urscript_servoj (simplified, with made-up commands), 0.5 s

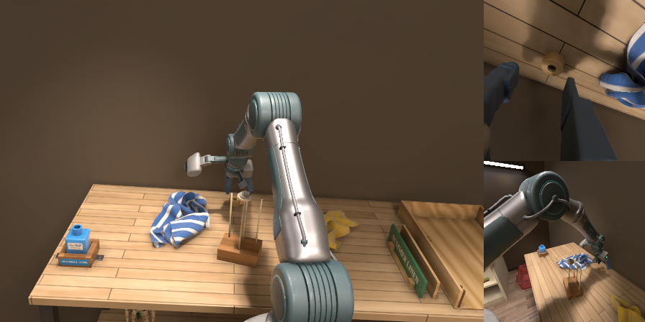R joints -10 51 79 -1 22 2, 787 136 74, 45 8 -89, -16 99 0, 64. Torso joints 261. Base. Camera -590 187 853, 90 -6 -44, -2 -100 8
servoj([-0.1802, 0.8951, 1.3832, -0.0180, 0.3826, 0.0386])
rq_move(74)
set_torso([0.261])
set_base([0.000, 0.000, 0.0000])

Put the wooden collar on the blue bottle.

servoj([-0.1713, 0.9993, 1.3212, -0.0091, 0.3406, 0.0223])
